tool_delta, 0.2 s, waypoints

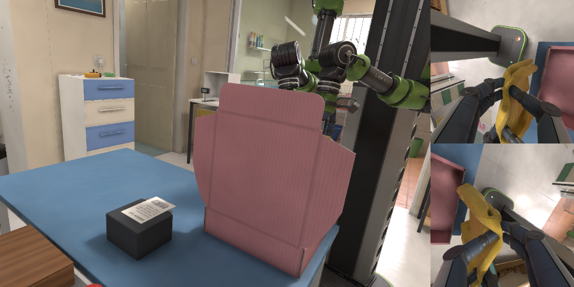R 262 187 873, 27 89 37, 10 -40 91, 1, tips 0 -16 143, 12 3 146, -12 3 148. L 348 185 810, 27 89 37, -55 46 -70, 2, tips 0 17 143, 12 -3 146, -12 -2 146. Base. Camera 1188, 2 28 96, 100 -8 0

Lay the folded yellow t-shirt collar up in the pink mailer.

R501498504500500500499t500527486i500477486m500474484 L499502504500500500498t500472485i500523486m500524485 B500500500
